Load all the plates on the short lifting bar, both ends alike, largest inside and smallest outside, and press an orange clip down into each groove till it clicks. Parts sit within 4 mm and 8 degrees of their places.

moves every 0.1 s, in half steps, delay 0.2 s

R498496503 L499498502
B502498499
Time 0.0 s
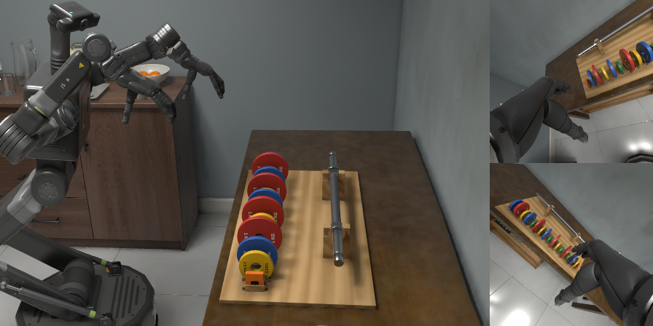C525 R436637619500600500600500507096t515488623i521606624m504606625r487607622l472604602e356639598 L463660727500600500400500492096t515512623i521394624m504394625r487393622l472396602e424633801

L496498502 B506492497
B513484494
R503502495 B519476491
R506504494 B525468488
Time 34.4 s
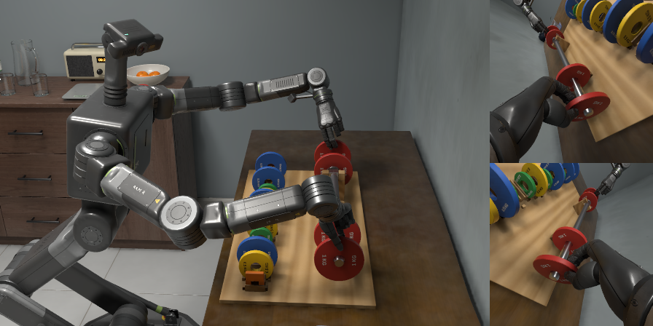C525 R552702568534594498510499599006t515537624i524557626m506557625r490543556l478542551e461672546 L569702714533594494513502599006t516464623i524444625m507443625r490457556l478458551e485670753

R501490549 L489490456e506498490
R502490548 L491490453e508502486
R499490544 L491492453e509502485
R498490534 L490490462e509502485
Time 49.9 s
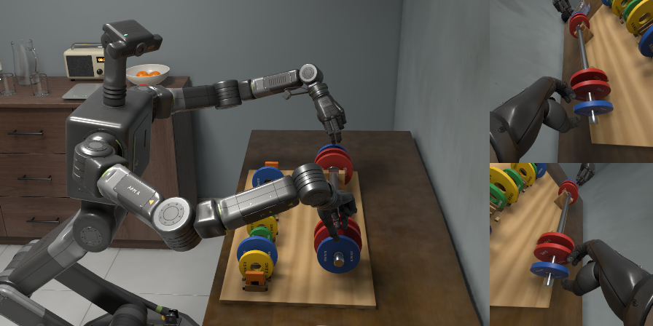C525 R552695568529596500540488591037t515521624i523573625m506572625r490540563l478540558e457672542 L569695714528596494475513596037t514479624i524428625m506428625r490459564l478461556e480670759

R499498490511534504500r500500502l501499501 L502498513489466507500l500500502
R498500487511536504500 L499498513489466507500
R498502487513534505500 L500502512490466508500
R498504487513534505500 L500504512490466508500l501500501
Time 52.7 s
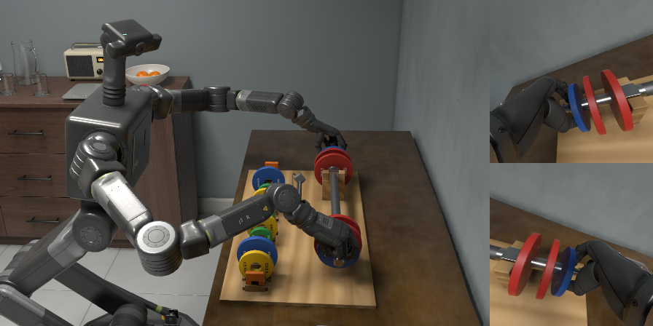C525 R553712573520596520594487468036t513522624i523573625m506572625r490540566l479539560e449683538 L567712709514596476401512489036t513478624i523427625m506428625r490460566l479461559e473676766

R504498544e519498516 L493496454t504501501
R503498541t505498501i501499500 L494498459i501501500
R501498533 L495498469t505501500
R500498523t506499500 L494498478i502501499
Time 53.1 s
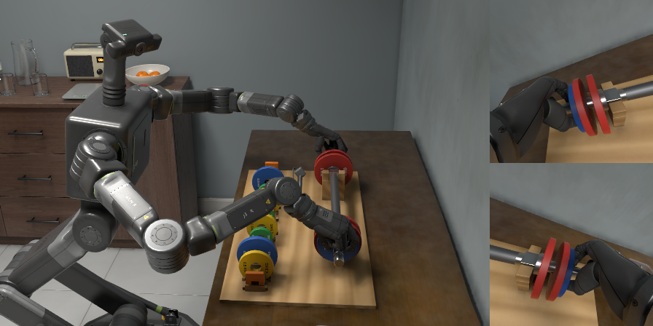C525 R554712580520596520594487468036t513522624i523572625m506572625r490540566l479539560e452683541 L567711701514596477401512489036t513479625i523428626m506428625r490460566l479461559e476676763

Ri501499500 Lt506501500
R498494499 L497496501
R496490488t506498501 L500490512t506501500
R496470484t506498501 L500470516498500499500
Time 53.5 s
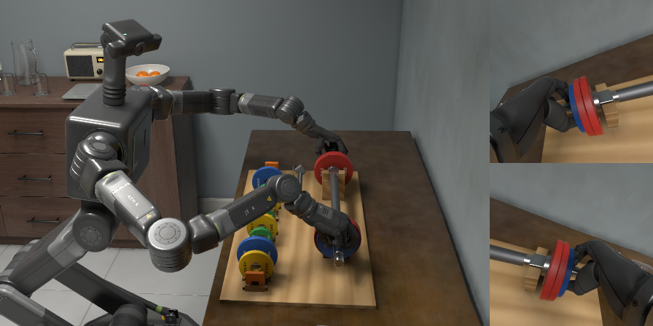C525 R554712582520596521594488468036t514522624i524572625m506572625r490540566l479539560e453684541 L566712700514596476401512490036t514479624i525428625m506428625r490460566l479461559e476676762

R497454486 L499454513i499500500
R497464493t498501500i499501500 L499464509t498500500i499499500
R497486498t496501499 Lt496499500
Rt496501499 L500496500
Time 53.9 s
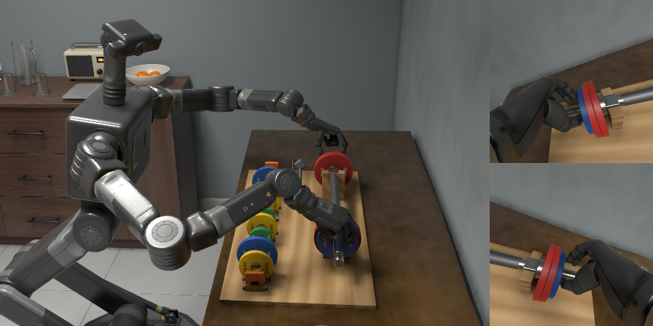C525 R553705580520596521594487468037t519520625i524572625m506572625r490540566l479539560e452681540 L567705702515596476401512490036t519479624i524428625m506428625r490460566l479461559e476674764

hold
Lt499500500
hold
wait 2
R500498500 L499500502
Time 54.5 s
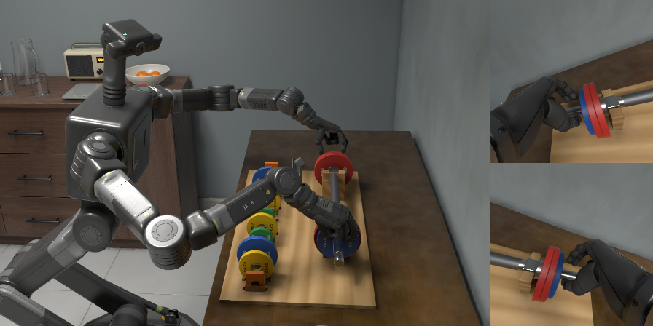C525 R553705579520596521594487468037t515521624i523573625m506572625r490540566l479539560e452681540 L567705702515596476401512490036t515478624i524427625m506428625r490460566l479461559e476674763

R501500498
hold
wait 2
R496484500500498500500t500504500i500495500m500495500 L499484502500502500500t500495500i500504500m500505500
R495470497498496499500 L497470505503504499500
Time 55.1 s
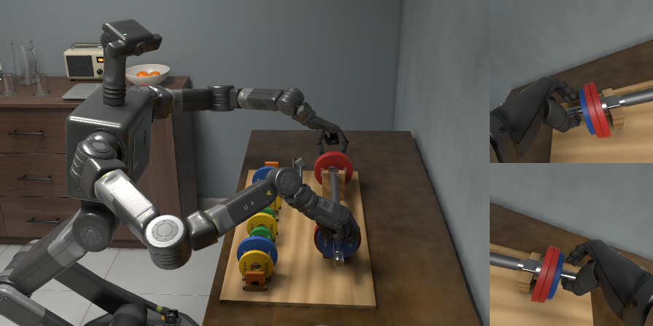C525 R554706579520596521594487468037t515521624i523573625m506572625r490540566l479539560e452681540 L567705702514596476401512490036t515478624i524427625m506428625r490460566l479461559e476674763

R491470492495488497500t500504500i500495500m500495500 L492468509504512498500t500495500i500504500m500505500
R485480491492480498500t500504500i500495500m500496500 L485476510508520495500t500496500i500504500m500504500
R476484493488474497500 L476478509510528494500t500497500i500504500
R470484496486468496500t500504500 L470478508511532493500t500496499i499501500m500502499
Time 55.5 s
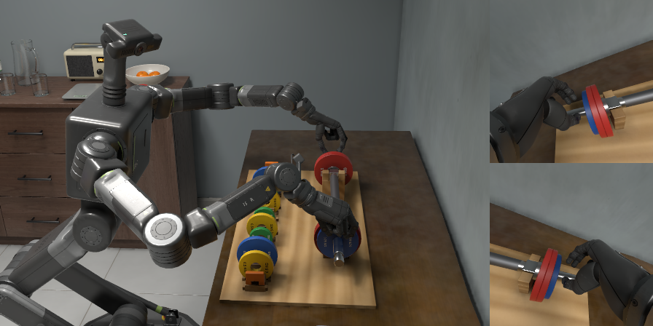C525 R552701578519596520596486475027t515525624i523567625m506567625r490540566l479539560e451679538 L566701704514596477401513496026t515473624i524432625m506433625r490460566l479461559e475672765

R464486497487466495500t500504499i500498499m500498499 L465482505511534493500t501485495i499506498m500508497r500500498l500500498
R462490501487464495500t501513497i499493498m500493498r500501498l500500498 L459486499513536494500t500498500i500501500m500501500r499500500l500501500
R460492504486464496500t500501500i500499500m500499500r500501500l500500499 L456490495513536494500t501491498i499505499m500504499r500500499l500500499e481486521
R459492506486466496500t500507498i500497499m500497499r500500499l500500499 L457490491511534493500t501486495i499508498m499507497r500500497l500500498
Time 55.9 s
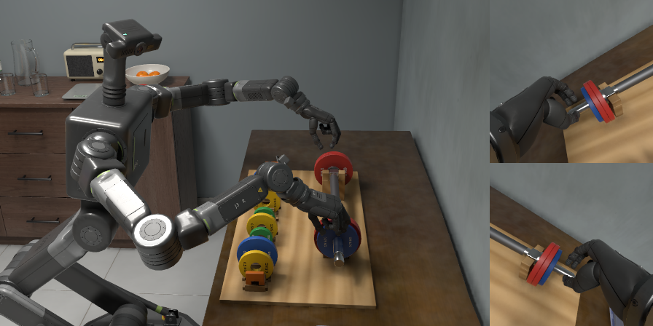C525 R546699577519597514598481499019t516530624i523563625m506564625r490540566l479539560e445677533 L560697705514597482404518521011t516464622i523437624m506439624r490460565l479461558e470670771

R456494507486466496500t499494502i501504501m500504501r500500501l500500501 L456494488511534493500t500506502i500499501m500497501r500500501l500500501
R455496508488466497500 L455494485511534493500t499512503
R457496509489466496500r500500501 L455494485511534493500i501494502r500500502l500500502
R457494509487466495500e474488485 L454496484511536493500r500500501
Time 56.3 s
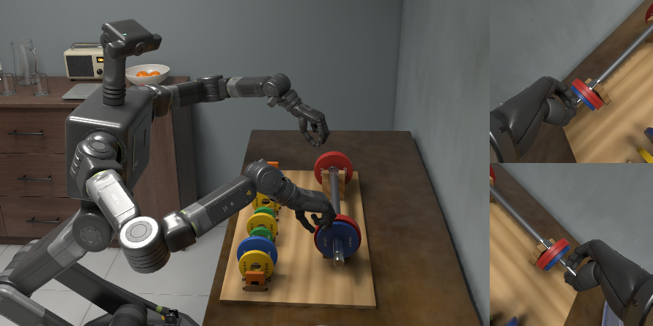C525 R537698578519598508594480527014t515533623i523562625m506562624r490540565l479539559e439676529 L551696703516598488414520547006t516461622i523440624m506440624r490460564l479461558e466668774

R457494509487466495500e474486485 L455498482511536493500
R457494509487466495500 L456498483511534493500
R457498509486464496500 L456496483511534493500
R457496509486464496500 L454496484511534493500
